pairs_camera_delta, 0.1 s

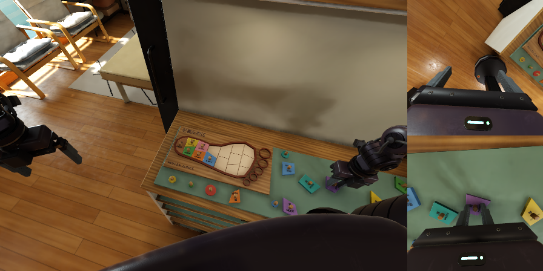R 480 176 669, 0 58 81, 97 19 -14, 25. L -385 75 466, 0 58 81, 96 -23 17, 110. Base. Camera 679, 0 -58 -81

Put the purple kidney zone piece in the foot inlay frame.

R: rotation rx=+0.1 ry=+0.0 rz=+0.0 grip=-25 | L: rotation rx=+0.1 ry=+0.0 rz=+0.0 | base forward=+0 left=+0 turn_left=+0.0
